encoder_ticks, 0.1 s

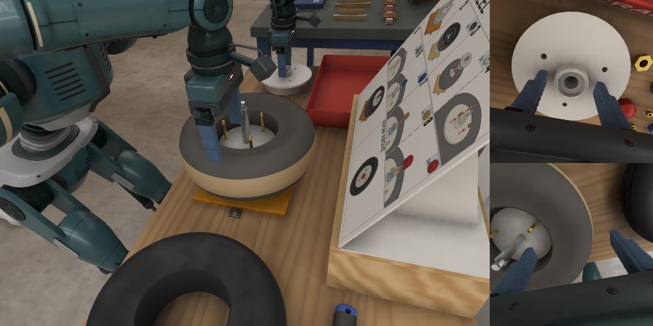R joints 127 24 -119 90 -57 80 -127, 480 -114 192, 1 -1 -100, 0 -100 1, 97. L joints 108 67 -115 93 -83 82 23, 464 404 62, 0 0 -100, -1 -100 0, 62. Torso joints 259. Base. Camera 685 -541 529, -29 70 -65, 95 30 -10
3491,2326,691,3067,1402,2960,607,97,3279,2809,745,3104,1103,2981,2315,62,259,0,0,2048

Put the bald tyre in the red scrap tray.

3491,2326,691,3066,1402,2960,607,97,3326,2803,778,3105,1125,3056,2325,62,259,0,0,2048
